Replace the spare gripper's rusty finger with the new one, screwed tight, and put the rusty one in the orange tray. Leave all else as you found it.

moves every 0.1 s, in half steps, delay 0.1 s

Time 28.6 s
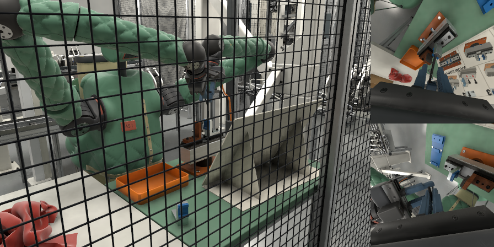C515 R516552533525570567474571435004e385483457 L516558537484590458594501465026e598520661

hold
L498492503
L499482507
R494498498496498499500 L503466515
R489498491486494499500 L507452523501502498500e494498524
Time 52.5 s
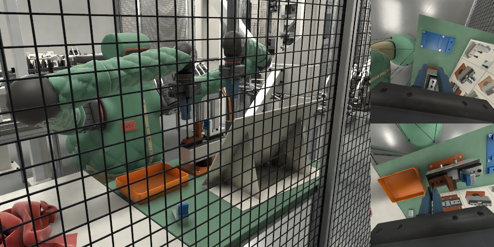C515 R497570517500600500574500568004e408531431 L545561567500600500564500423026e598532677

R492500497500390500500e523562487
R494496498500432500500e515536494
R497492500500494503500
R498490503500550503500
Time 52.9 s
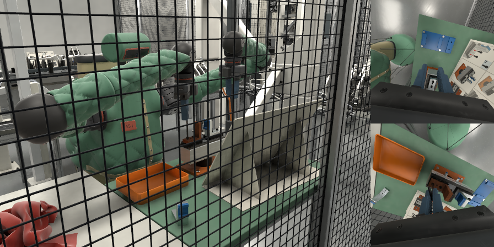C515 R496569517501600500523500597004e411541428 L545561567500600500564500423026e598532677

R498492506500588500500e488462509
R499496507498606499500e484454511
R502496504500610500500e485452513
R503496502501612498500
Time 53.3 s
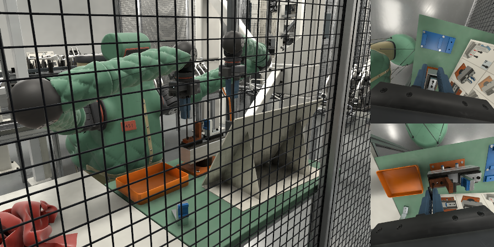C515 R497569518500600500577500563004e409533431 L545561567500600500564500423026e598532677

R504496501501616498500e482450517
R504498501500614500500
R504496501500616500500e487448520
R503498500498618499500
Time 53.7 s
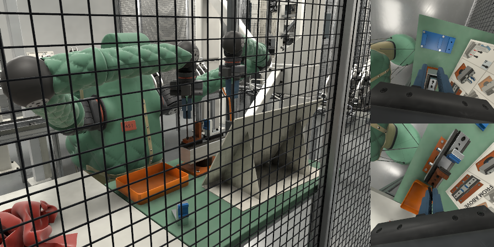C515 R498569518499600501598501481004e405521434 L545561567500600500564500423026e598532677

R502496497498618499500e483446525
R504498495500616500500
R502496494500616500500e483450525
R499498492500618500500
